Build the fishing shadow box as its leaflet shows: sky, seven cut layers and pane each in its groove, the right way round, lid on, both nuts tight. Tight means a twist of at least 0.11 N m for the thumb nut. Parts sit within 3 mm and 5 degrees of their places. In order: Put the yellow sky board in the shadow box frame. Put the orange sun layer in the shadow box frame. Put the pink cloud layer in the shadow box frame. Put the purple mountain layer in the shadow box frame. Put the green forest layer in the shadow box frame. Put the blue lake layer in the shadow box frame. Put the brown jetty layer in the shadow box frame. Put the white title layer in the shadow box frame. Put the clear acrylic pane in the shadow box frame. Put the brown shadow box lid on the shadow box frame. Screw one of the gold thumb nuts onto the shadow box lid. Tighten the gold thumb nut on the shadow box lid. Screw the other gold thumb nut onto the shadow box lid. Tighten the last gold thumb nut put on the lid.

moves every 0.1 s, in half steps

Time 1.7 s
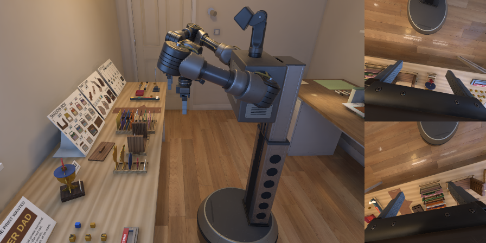C528 R483622604500600500498500400110e518545653 L506622517500600500498500400110e494545459

hold
B504500500
B516500500
B531500500
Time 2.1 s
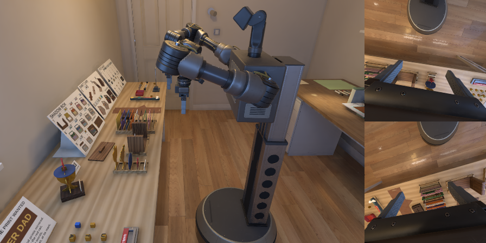C528 R480621604499600500498500400110e515545653 L503621517499600500498500400110e491545459

B544500500
B554500500
B559500500
B560500499
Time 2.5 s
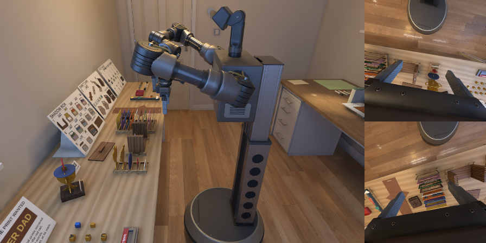C528 R455622605500600500498500400110e494545653 L478622518500600500498500400110e470545459

B555500499
B548500500
B535500500
B520500500
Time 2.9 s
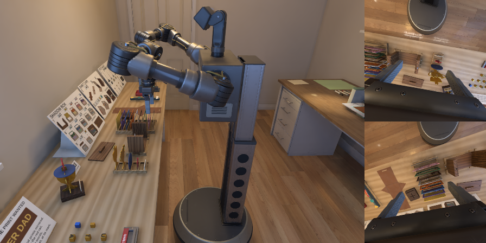C528 R437623605501600500498500400110e474545654 L460622519501600500497500400110e450545460

hold
hold
hold
hold
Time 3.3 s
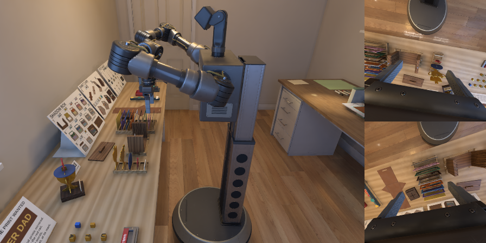C528 R438621605500600500498500400110e473545654 L461622519500600500498500400110e449545460

hold
R483512496500462500460e500476485 L486500479500492500500e508488475
R476518494500422500460e500454469 L482496455500482500500e518472450
R471520491500400500460e494454462 L475492428500472500500e530456426
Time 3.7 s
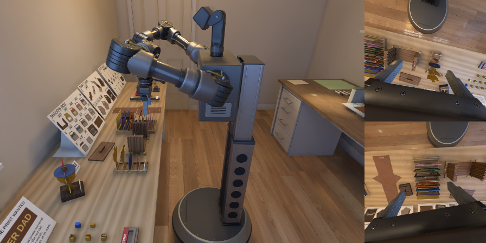C528 R434625605500600500530500405101e473541651 L458622514500600500505500400110e450543455

R468520490500398500460e488478468 L469494413500468500500e542446417
R464524491500400500460e483498473 L463494404500464500500e552442414
R463526493500398500460e480512478 L458494403500462500500e555448417
R466526495498398501460e478514479 L458490403500460500500e549470417
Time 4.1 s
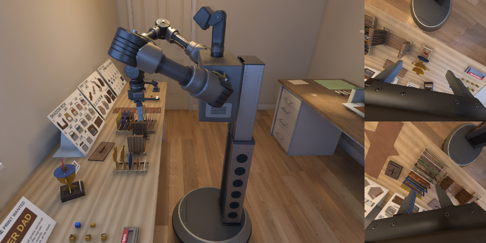C528 R428629603501600500584499446043e469539645 L450620495500600500529500404110e459533439

R467524494498398501472e480510478 L460490401500460500500e540494417
R469524492501398502500e481506474 L461492399500460500500e541498425
R466524488501398502500 L461494399500462500500e543492435
R466524490501398502500e477520477 L460494401498462501500e541496442
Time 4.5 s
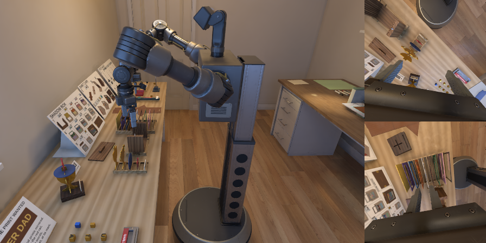C528 R421634601501600500599499512022e465541640 L442619475500600500554500416110e467531424

R466524495500396500500 L461492405498462501500e533506446
R467526494500398500500e478526481 L463494414498466501500e527512454
R466524495498398501500e480522478 L468494424500470500500
R467526492498398501500e480524480 L476496438500476500500
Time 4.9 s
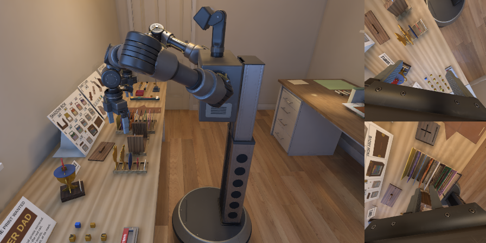C528 R414639600501600500569500573022e461546636 L435618459501600501571500430110e473533414

R465524493501396502500e480524478 L481496451498480501500
R467526492501396502500e479526476 L489498472
R467524494501398502500e481526476
R467524494500398500500e483524473 L500498500
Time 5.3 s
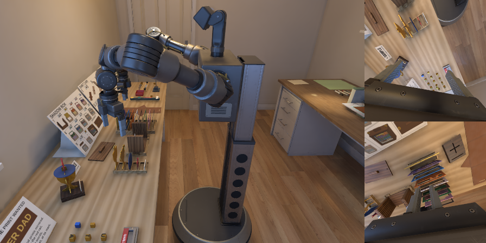C528 R408644599500600500506500600022e457550631 L433618454500600500576500435110e475534411

R467524492498398501500e481528474
R467524492498398501500e483526473
R467526492500398500500e482530470
R467528494501398502500e485528473
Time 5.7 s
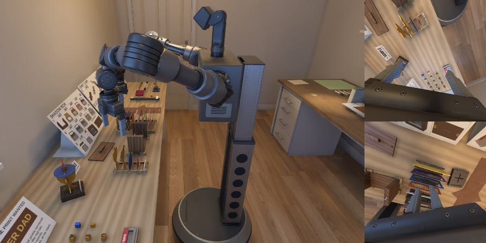C528 R401649598501600500440500580022e453556625 L433617454500600500576499435110e475534411

R469528494501398502500e484528471 L500500500
R472528495498398501500e487528474
R473532493500398500500e486534471
R474536494500408500500e487542472
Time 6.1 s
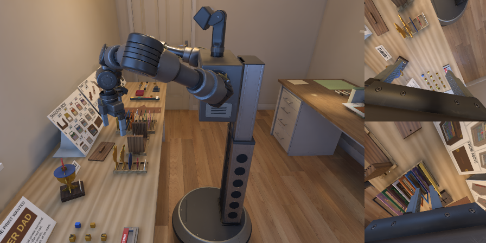C528 R396655596501600500403501524022e450562619 L433617454500600499576499435110e475534411

R478540493500424500500e488544476
R485538498500454500500
R491532498
R496520501501496502500
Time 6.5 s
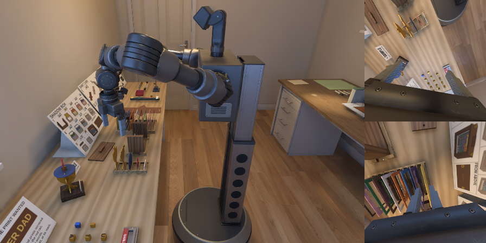C528 R393662596501600500400501497022e448569615 L433617454500600499576499435110e475533411

hold
R500500500
hold
hold
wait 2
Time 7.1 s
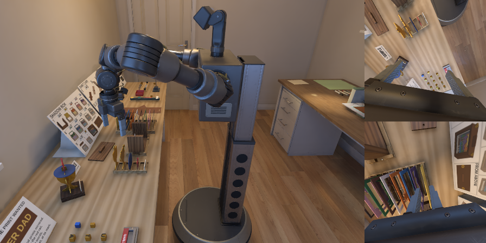C528 R393663596500600500400500496022e448570615 L433617454500600500576499435110e475533411

R500518500
R500538500
R502548501
R501542502
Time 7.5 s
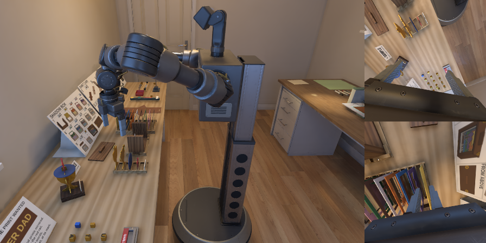C528 R393669596500600500400500497022e447574614 L433617454500600500576499435110e475533411

R502532499
R502522499
R500510500
hold
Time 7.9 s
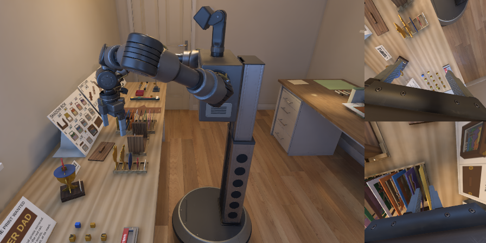C528 R393673596500600500400500497022e447577613 L433617454500600500576499435110e475533411

hold
R502500499500498500478
hold
R500500500
hold
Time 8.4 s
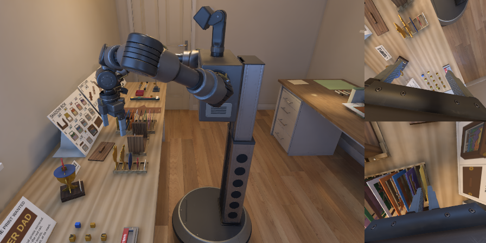C528 R393673596500600500400500496007e447577613 L433617454500600500576499435110e475533411

hold
hold
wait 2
R500472500
R500440500
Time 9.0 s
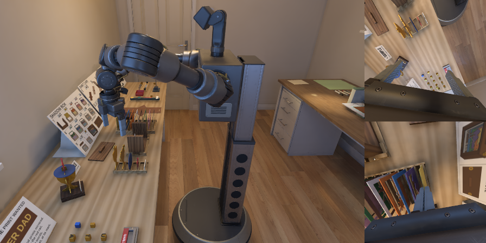C528 R393672596500600500400500496001e447576614 L433617454500600500576499435110e475533411

R500404500
R502390499
R503380497
R507384488
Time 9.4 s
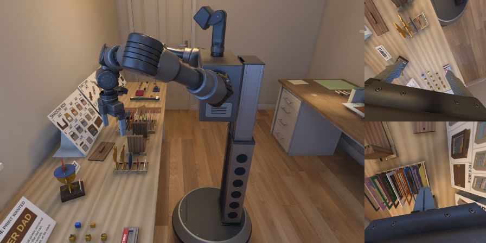C528 R393652596500600500400500496001e449562616 L433617454500600500576499435110e475533411

R525404460
R543428433
R557458411
R561482401
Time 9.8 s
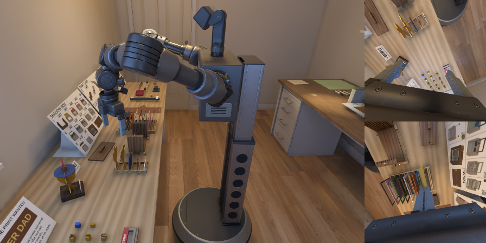C528 R400636584500600500400500496001e452551615 L433617454500600499576499435110e475533411

R564498397499502498500
R563502395e500482461
R563502395e501478450
R564498397
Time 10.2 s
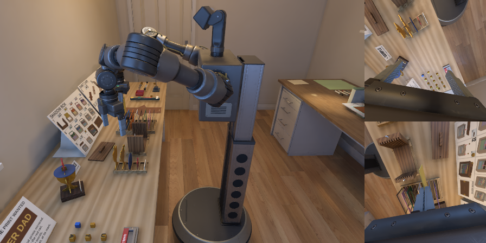C528 R410636566500600500400500497001e451548607 L433617454500600499576499435110e475533411

R561498401
R557500409
R549506425
R538512440
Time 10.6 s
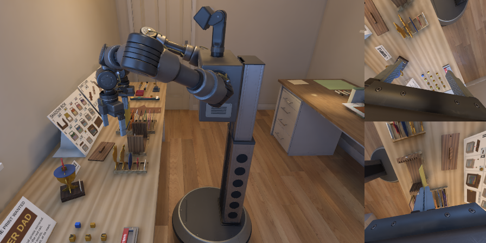C528 R423636546500600500400500497001e451547597 L433617454500600500576499435110e475533411

R523520461
R513524480
R504518493
hold
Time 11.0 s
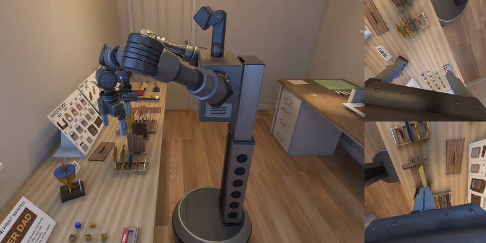C528 R426640540501600500400501497001e450550593 L433617454500600500576499435110e475534411

hold
hold
hold
R500508500
R501516502
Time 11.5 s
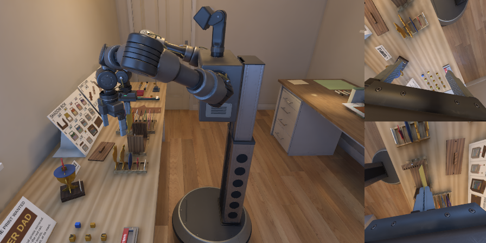C528 R426641540500600500400500497001e450551593 L433617454500600500576500435110e475534411

R501520502
R501516502
R500516500
R502516499499500502500
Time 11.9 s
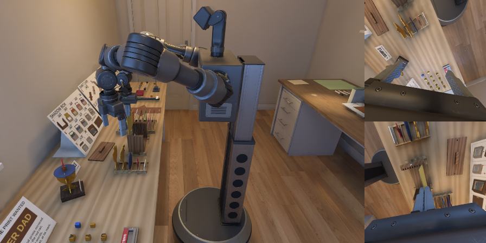C528 R426645540501600500400501497001e449553593 L433617454500600500576499435110e475534411

R500512500
hold
hold
R500500500
hold
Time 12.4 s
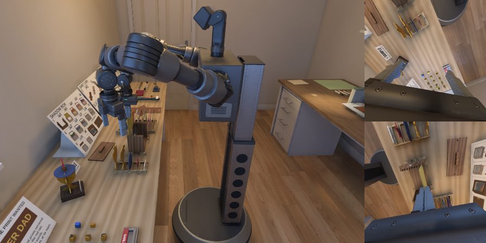C528 R426646540500600499400500497001e449554594 L433617454500600500576499435110e475534411

R500516500
R500546500
R500576500
R500594500
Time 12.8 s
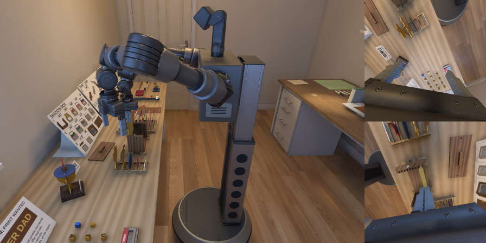C528 R426656540500600499400500497001e448560593 L433617454500600500576500435110e475534411

R500590500
R500574500
R502548499
R502528501
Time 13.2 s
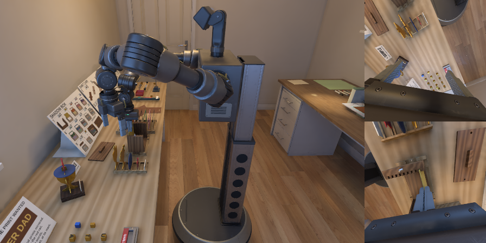C528 R426670540500600499400500497001e446570591 L433617454500600500576499435110e475534411

R500514500500500500514
R500504500500500500509
R500500500
hold
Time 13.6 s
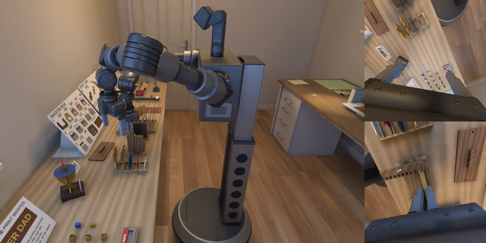C528 R426671540500600499400500497010e446572591 L433617454500600500576499435110e475534411

hold
hold
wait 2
R497474513
R494450531500500500512
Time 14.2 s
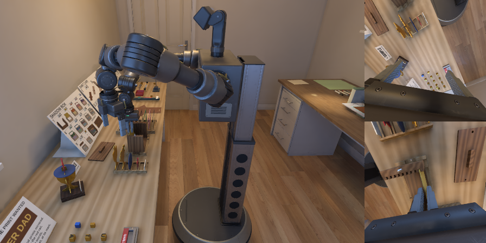C528 R426671540500600499400500497010e446571592 L433617454500600500576499435110e475534411

R488448563
R483466593
R478486615
R475496620
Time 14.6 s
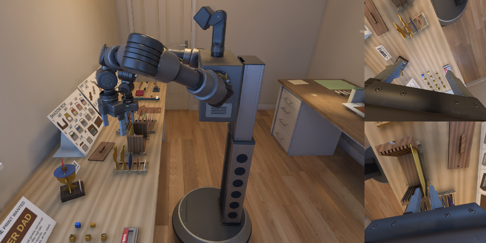C528 R423662557499600499400499497022e447564607 L433617454500600500576500435110e475534411

R475500620501498498500
R477500618e519488582
R477502611e521488573
R481506602
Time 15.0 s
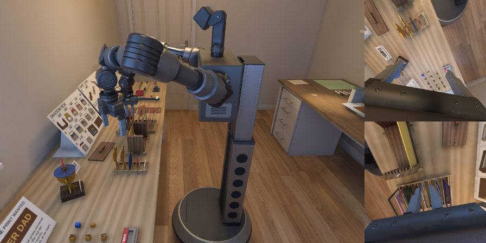C528 R419662580500600500400500496022e451562623 L433617454500600500576499435110e475534411

R483512587
R485516570
R488520551
R493520535
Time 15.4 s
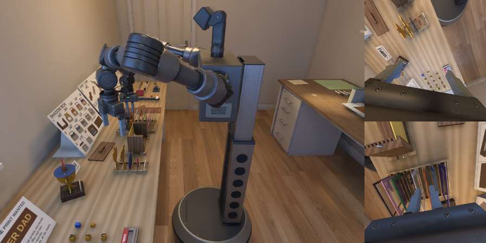C528 R416665595500600500400500496022e454564632 L433617454500600499576499435110e475534411

R498514517
hold
hold
hold
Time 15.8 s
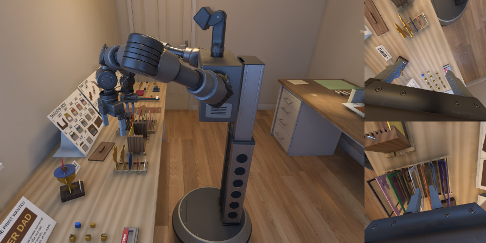C528 R416667597500600500400500496022e454565633 L433617454500600500576499435110e475534411

R499512498
R499526498
R500530500
R501522502
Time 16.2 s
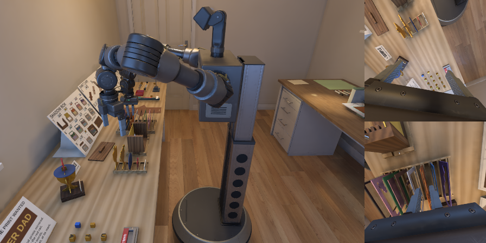C528 R415671597500600500400500496022e453568632 L433617454500600500576499435110e475534411

R501510502
hold
hold
R500500500501502502478
hold
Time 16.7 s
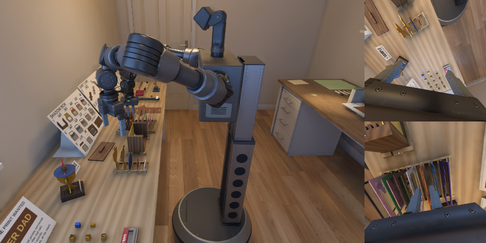C528 R415672597500600500400500496022e453569632 L433617454500600500576499435110e475534411

R500500500500500500500
hold
hold
hold
hold
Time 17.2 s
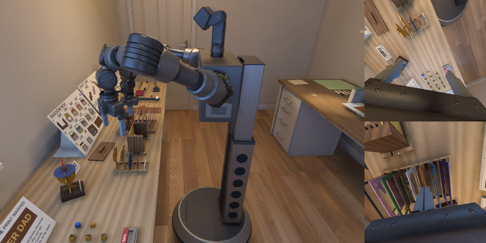C528 R415672597500600500400500496001e453569632 L433617454500600500576499435110e475534411

hold
R500472500
R500444500
R500412500
R502400499
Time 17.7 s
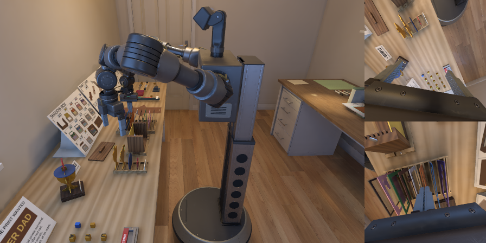C528 R415665597500600500400500496001e455563634 L433617454500600499576499435110e475534411

R501388498
R502390491
R506400467
R515420440
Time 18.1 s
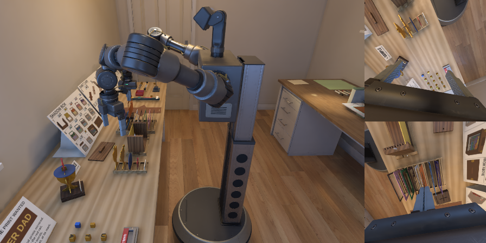C528 R416642594500600500400500496001e458549634 L433617454500600499576499435110e475534411

R520450412e492462446
R525476396e485476434
R527494388
R529500389
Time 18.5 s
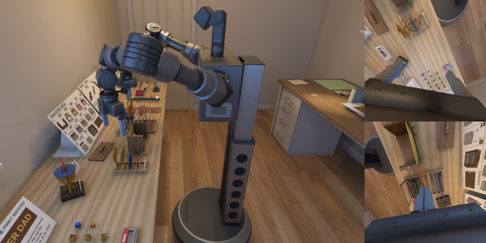C528 R420635575500600500400500496001e456544621 L433617454500600500576499435110e475534411

R529500389
R527500390
R525500396
R523502405
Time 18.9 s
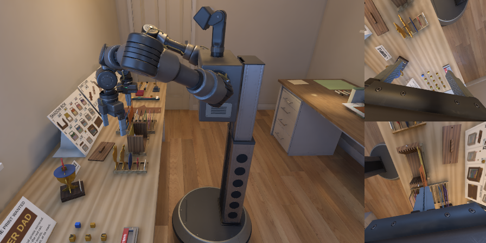C528 R425635554500600500400500496001e452545605 L433617454500600499576499435110e475534411

R519506423
R517512438
R509520463
R505524480
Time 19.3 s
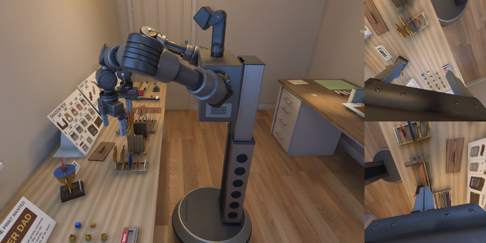C528 R428637541500600500400500496001e451547594 L433617454500600500576499435110e475534411

R503518495
hold
hold
hold
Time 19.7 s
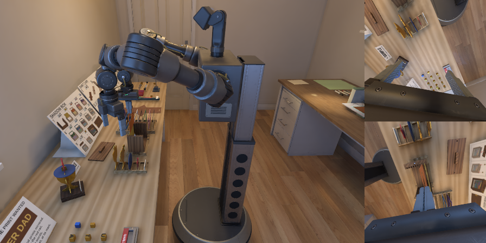C528 R429639540500600500400500496001e451548594 L433617454500600500576499435110e475534411

hold
R498506501
R498514501
R501518502
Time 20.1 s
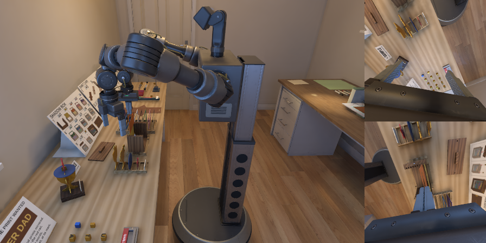C528 R428641540500600500400500496001e450549594 L433617454500600500576499435110e475534411

R501518502
R501518502
R500518500
hold
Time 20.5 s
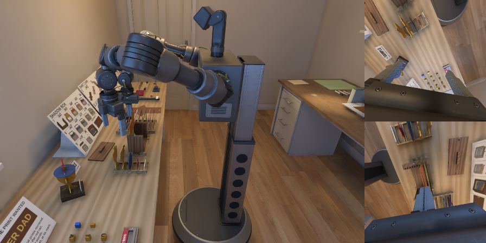C528 R428644540500600500400500496001e450552594 L433617454500600500576499435110e475534411

hold
R500500500
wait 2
R500530500
R500560500
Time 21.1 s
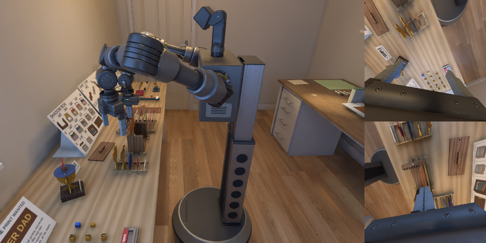C528 R429648540500600500400500496001e449553593 L433617454500600500576500435110e475534411

R500586500
R500588500
R502580501
R502560499499500502500
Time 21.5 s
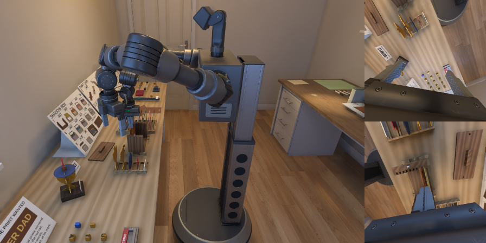C528 R428664540500600500400500496001e447565592 L433617454500600500576499435110e475534411

R500538500
R500520500
R500510500
R500506500
